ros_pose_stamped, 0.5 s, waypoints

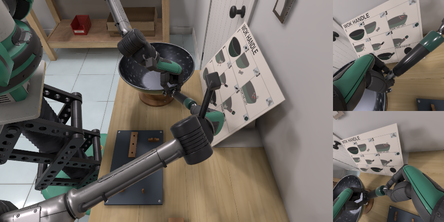R 514 -300 231, -6 86 -50, 89 -18 -42, 0, tips 13 42 123, 17 47 124, 7 43 67, -10 41 59, -21 40 53. L 500 -154 153, 3 -21 -98, -99 -11 -1, 0, tips 17 -36 124, 18 -55 125, 7 -45 63, -10 -44 55, -22 -42 50. Base. Camera 341 -604 646, 17 60 -78, 96 -29 -1
right_pose: {position: {x: 0.5145, y: -0.3003, z: 0.2314}, orientation: {x: -0.730, y: -0.467, z: -0.239, w: 0.438}}
right_gripper: {position: 0.0000}
right_thumb: {thumb_x: 0.0130, thumb_y: 0.0422, thumb_z: 0.1226}
right_index: {index_x: 0.0174, index_y: 0.0471, index_z: 0.1239}
right_middle: {middle_x: 0.0066, middle_y: 0.0434, middle_z: 0.0671}
right_ring: {ring_x: -0.0097, ring_y: 0.0406, ring_z: 0.0589}
right_little: {little_x: -0.0210, little_y: 0.0398, little_z: 0.0534}
left_pose: {position: {x: 0.4996, y: -0.1535, z: 0.1533}, orientation: {x: 0.741, y: -0.663, z: 0.082, w: 0.067}}
left_gripper: {position: 0.0000}
left_thumb: {thumb_x: 0.0167, thumb_y: -0.0360, thumb_z: 0.1236}
left_index: {index_x: 0.0178, index_y: -0.0547, index_z: 0.1250}
left_middle: {middle_x: 0.0069, middle_y: -0.0453, middle_z: 0.0629}
left_ring: {ring_x: -0.0101, ring_y: -0.0437, ring_z: 0.0553}
left_little: {little_x: -0.0219, little_y: -0.0418, little_z: 0.0505}
base: {forward: 0.0000, left: 0.0000, turn_left: 0.000}

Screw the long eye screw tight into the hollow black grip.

right_pose: {position: {x: 0.5154, y: -0.2986, z: 0.2306}, orientation: {x: -0.867, y: -0.033, z: 0.015, w: 0.497}}
right_thumb: {thumb_x: 0.0186, thumb_y: 0.0576, thumb_z: 0.1162}
right_index: {index_x: 0.0202, index_y: 0.0336, index_z: 0.1176}
right_middle: {middle_x: 0.0066, middle_y: 0.0434, middle_z: 0.0636}
right_ring: {ring_x: -0.0102, ring_y: 0.0422, ring_z: 0.0562}
right_little: {little_x: -0.0211, little_y: 0.0408, little_z: 0.0510}
left_pose: {position: {x: 0.4994, y: -0.1535, z: 0.1542}, orientation: {x: 0.740, y: -0.664, z: 0.081, w: 0.068}}
left_thumb: {thumb_x: 0.0189, thumb_y: -0.0613, thumb_z: 0.1127}
left_index: {index_x: 0.0210, index_y: -0.0301, index_z: 0.1124}
left_middle: {middle_x: 0.0065, middle_y: -0.0452, middle_z: 0.0626}
left_ring: {ring_x: -0.0102, ring_y: -0.0438, ring_z: 0.0551}
left_little: {little_x: -0.0215, little_y: -0.0418, little_z: 0.0507}
base: {forward: -0.0001, left: -0.0001, turn_left: 0.000}
